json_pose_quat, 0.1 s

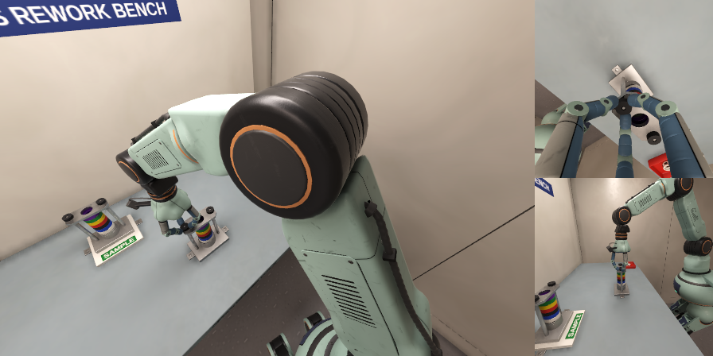R 427 268 1016, 2 1 -100, 64 -76 1, 19, tips 0 -17 146, 15 6 147, -15 12 147. Base. Camera 47 175 1515, 64 -31 -70, -43 -90 0
{"arm": {"position": [0.427, 0.268, 1.016], "rotation": [0.000, 0.939, 0.343, 0.009], "gripper": 0.019, "thumb": [0.000, -0.017, 0.146], "index": [0.015, 0.006, 0.147], "middle": [-0.015, 0.012, 0.147]}, "base": [0.000, 0.000, 0.000]}

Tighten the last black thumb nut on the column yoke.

{"arm": {"position": [0.425, 0.267, 1.017], "rotation": [0.000, 0.940, 0.341, 0.008], "gripper": 0.021, "thumb": [0.000, -0.019, 0.147], "index": [0.017, 0.007, 0.147], "middle": [-0.017, 0.012, 0.147]}}
